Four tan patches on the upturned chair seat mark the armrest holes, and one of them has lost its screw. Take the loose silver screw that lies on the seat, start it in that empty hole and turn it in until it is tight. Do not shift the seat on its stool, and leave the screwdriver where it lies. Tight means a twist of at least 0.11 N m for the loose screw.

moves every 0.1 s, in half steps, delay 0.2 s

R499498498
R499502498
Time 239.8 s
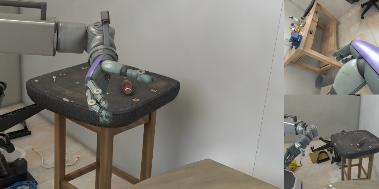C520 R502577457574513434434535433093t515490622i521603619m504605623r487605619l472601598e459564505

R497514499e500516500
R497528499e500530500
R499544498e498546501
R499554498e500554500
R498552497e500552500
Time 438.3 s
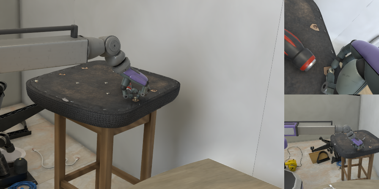C520 R508645622499600500590500544001t518532604i519562604m507535582r492531573l482532565e466593590

R501498502487374480500m499501503
R501498502493392483500r500500502l500501502
R501500502497414485500i500500501l500501502
R500500500500450493500
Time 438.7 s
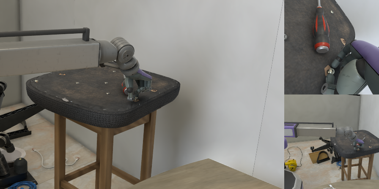C520 R509645623514599495530501595003t518532604i518563604m506536586r492532577l482532569e477593583

R499498498501480497500
hold
R497498499
hold
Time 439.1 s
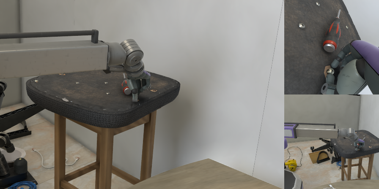C520 R509645623519598498508500600003t518532604i518563605m506536586r492532578l482532570e480594581

hold
R499498498t500502500i500498499
R499498498500502500500t500505500i501495499
R499500498500504500500
R499500498501506502500i501495499
R499500498501508502500i499500500
R499498498499514503500t500500498i500497498m500500499l501500500
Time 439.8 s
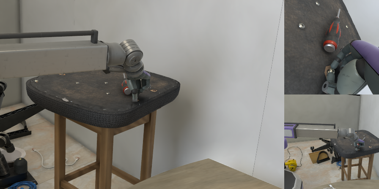C520 R509645623518598498510500599000t517536604i519559604m506536586r492532578l482532570e480594581

R499500498501528504500t501504496i501493496m501499496r500499496l501499497
R501500497503546508500t501507495i502490494m501498496l502499496
R499500496507578514500t501504498i501495497m500498496r500499496
R499502496509604518500t500500501i500499500m500498496r500499496l501499496
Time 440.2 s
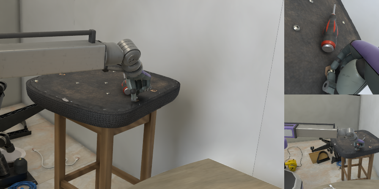C520 R509645623513599496534500594000t518537602i519557602m507535583r492531575l483531567e477594582

R498502494514620517500m500499496r500499496l501500497
R497502495519626514500r500499496
R497502495523628509500
R496504493523628506500l500500501
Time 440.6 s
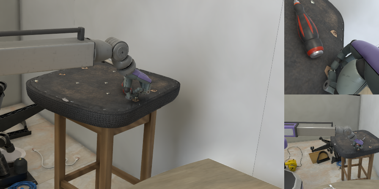C520 R508645623500600500586500551000t517537602i519557602m507533579r492530571l483531563e467594589

R496504493524628501500r499500499
R494504494521620496500t500502499i500496499
R495502496514580496500
hold
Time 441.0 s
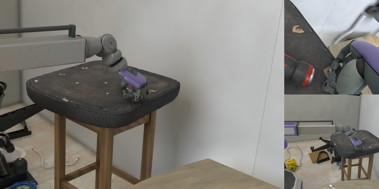C520 R508645623507598517593500462000t518537603i519557602m507533579r492530571l482531563e460595602

hold
Rt500502499
hold
R499502498t500501499i500498499r500500499
R499500498498496501500t500499500i500500499r501500500l501500500
R499498498498490501500i500501500r499500500l499500500
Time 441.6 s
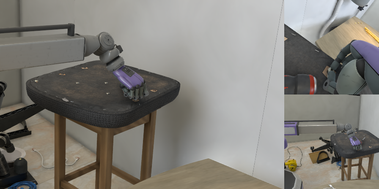C520 R508645623509598517590500456000t518538603i519557603m507533579r491530571l482531563e459595605

R499494498497482502500r499500500l499500500
R502494499494462502500t500498500i500501501l500500501
R502494499488436503500t500498500i500502501l501500500
R502494499484410501500t500496500i499504501r501500500
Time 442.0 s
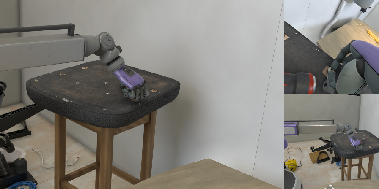C520 R508645623506598516593500464000t518537603i519558603m507533579r491530571l481530563e460595602

R502496499480390499500i499505501
R503496501478380493500m500501502r500500501l501500502
R503496501478374488500t500499501m500501503r500501503l500501502
R503496501481374486500m500501505l500502504
